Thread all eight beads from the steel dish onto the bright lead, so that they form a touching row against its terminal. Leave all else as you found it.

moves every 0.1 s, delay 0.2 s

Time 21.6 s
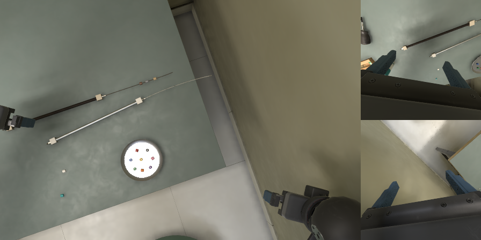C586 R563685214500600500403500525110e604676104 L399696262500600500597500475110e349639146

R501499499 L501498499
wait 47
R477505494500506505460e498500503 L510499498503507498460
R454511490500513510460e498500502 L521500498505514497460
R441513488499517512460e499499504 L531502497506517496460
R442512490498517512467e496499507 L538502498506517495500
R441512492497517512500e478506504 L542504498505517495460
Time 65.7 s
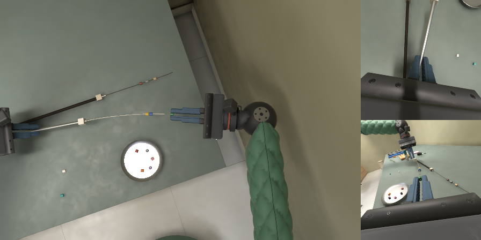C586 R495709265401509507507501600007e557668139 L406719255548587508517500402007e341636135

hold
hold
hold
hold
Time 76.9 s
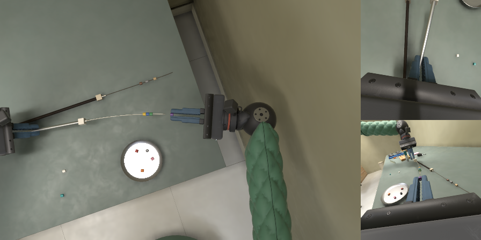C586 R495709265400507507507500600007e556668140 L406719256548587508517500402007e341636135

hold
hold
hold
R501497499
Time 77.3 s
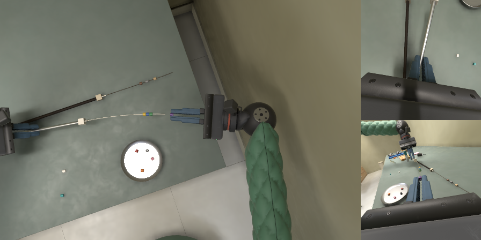C586 R495709265400507507507500600007e556668140 L406719255548587508517500402007e341636135

hold
hold
hold
hold
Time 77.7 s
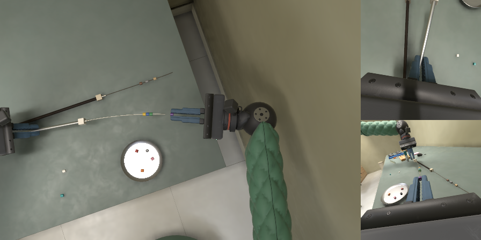C586 R495709265400507507507500600007e556668140 L406719255548587508517500402007e341636135

hold
hold
hold
hold
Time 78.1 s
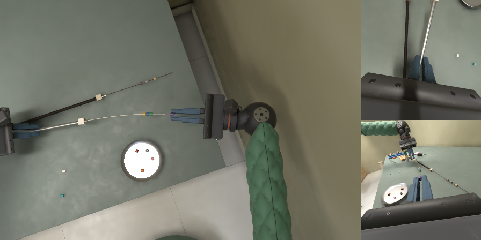C586 R495709265400507507507500600007e556668140 L406719255548587508517500402007e341636135

hold
hold
hold
hold
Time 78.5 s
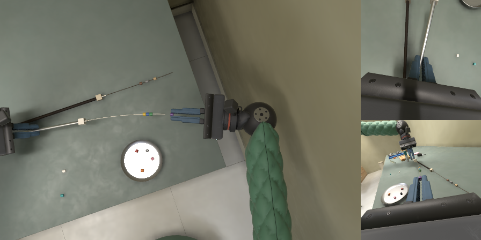C586 R495709265400507507507500600007e556668140 L406719255548587508517500402007e341636135

hold
R499498498
R497497498
R495498498
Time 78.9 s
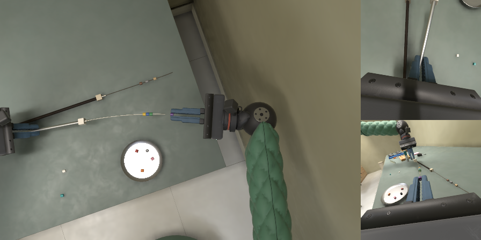C586 R495709265400507507507500600007e556668140 L406719255548587508517500402007e341636135

R495498498
R495499498
R496498499
R497498499
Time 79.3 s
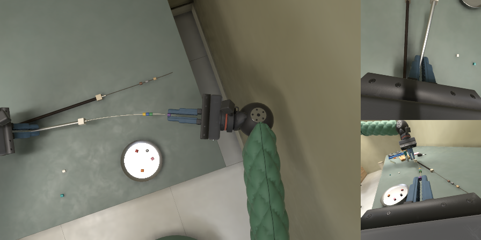C586 R493709265400507507507500600007e555668139 L406719255548587508517500402007e341636135

R498498499
R497498499
R497498499
R496498499
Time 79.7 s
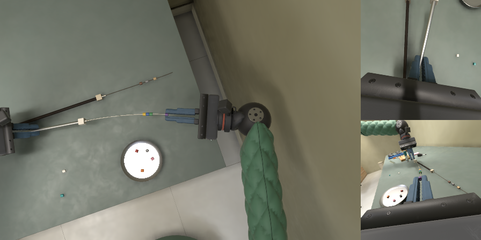C586 R492709265400507507507500600007e554668140 L406719255548587508517500402007e341636135

R496498499
R495498499
R495499499
hold
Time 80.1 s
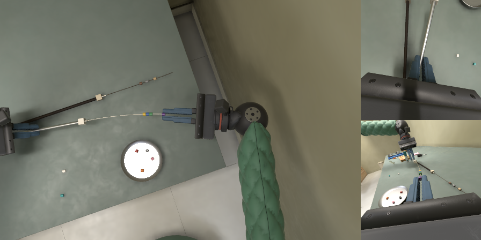C586 R490709265400507507507500600007e553668140 L406719255548587508517500402007e341636135

hold
R501498499
hold
hold
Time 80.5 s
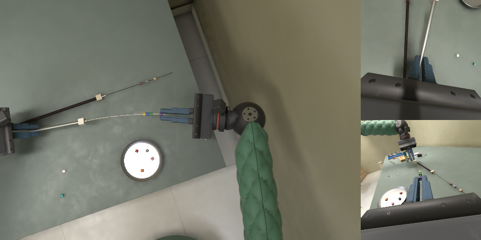C586 R488709265400507507507500600007e552668140 L406719255548587508517500402007e341636135

hold
hold
hold
hold
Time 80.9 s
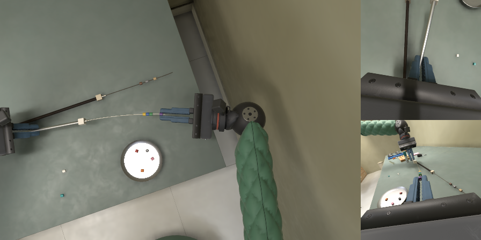C586 R488709265400507507507500600007e552668140 L406719255548587508517500402007e341636135

hold
R492499499500499500500
R485499499500497500500
R483499499501496500500
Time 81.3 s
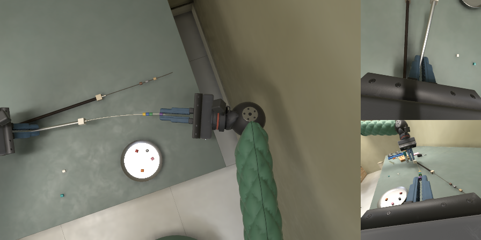C586 R487710265400507506506500600007e552667141 L406719255548587508517500402007e341636135

R489499499501496500507 L500498499
R494499498
hold
hold
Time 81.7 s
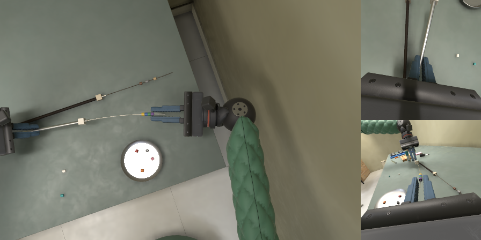C586 R482710265400507502502500600014e550665144 L406719256548587508517500401007e341636135

R502496498
R505489497502498496500
R508481494504495492500
R505480484508492486500e519503496
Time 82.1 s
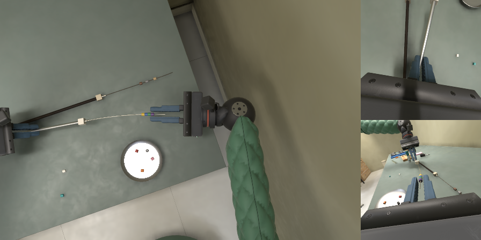C586 R483709265400509501501499600014e550665144 L406719255548587508517500402007e341636135

R500487473510489481500e521506492
R495492467511487478500
R492493467512486477500
R491496467512486477500
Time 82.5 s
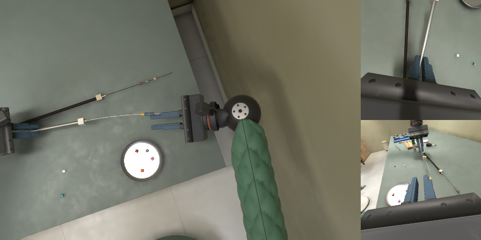C586 R483703256406534490485488598014e559669138 L406719255548587508517500402007e341636135

R491498467512486477500
R492505469512487477500
R493512473512486477500
R497521483512487477500
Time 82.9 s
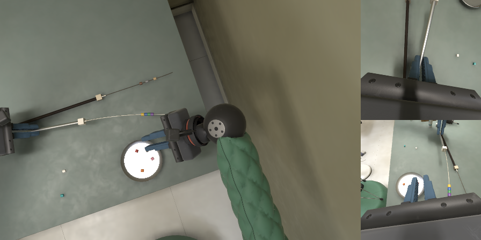C586 R479703245423561482464481591014e565671135 L406719255548587508517500402007e342636135

R500527493512486477500
R503531501512487477500
R503531505512487477500
R503526505512487477500
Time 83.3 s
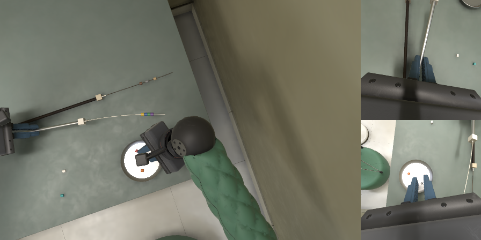C586 R478713239450585483442482579014e569669138 L406719255548587508517500402007e342636135

R503521504512487477500
R503515503512487477500
R502509502512488478500e490484523
R501503501508492486500
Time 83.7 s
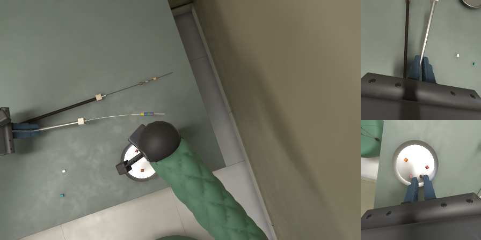C586 R479724242483598492424492564014e568664146 L406719256548587508517500402007e342636135

hold
hold
hold
L501498499
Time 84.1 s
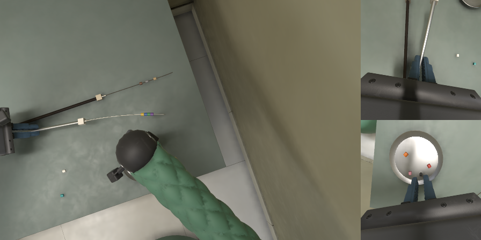C586 R479726243500600501418500557014e568660152 L406719255548587508517500401007e341636135

hold
R499498498
hold
R500499499
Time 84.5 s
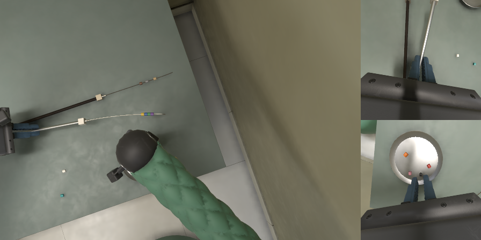C586 R479726243500600500418500557014e568660152 L406719255548587508517500402007e342636135

hold
hold
hold
hold
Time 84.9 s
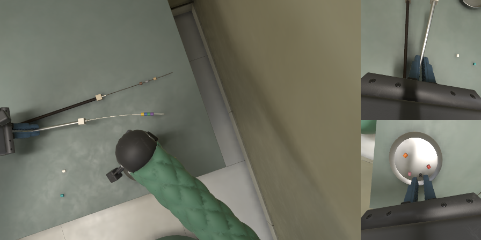C586 R479726243500600500418500557014e567660152 L406719256548587508517500402007e342636135

hold
hold
R501503499
R502508499499499500500
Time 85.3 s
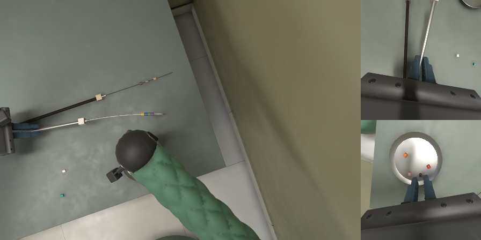C586 R479726243500600500418500557014e567660152 L406719256548587508517500401007e342636135

R502510499
R501507499500500500500
R501504498
R501502498500500500493
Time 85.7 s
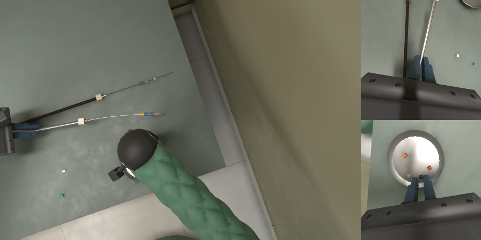C586 R479730243500600499417500556014e566660152 L406719256548587508517500402007e342636135

hold
hold
hold
R500497499500501501500
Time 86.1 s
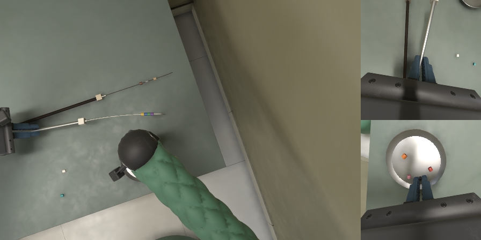C586 R479731242500600499417500556007e566660151 L406719256548587508517500402007e342636135

R500489499498503505500
R500479498496506510500
R498471495493509516500
R495467492490512520500
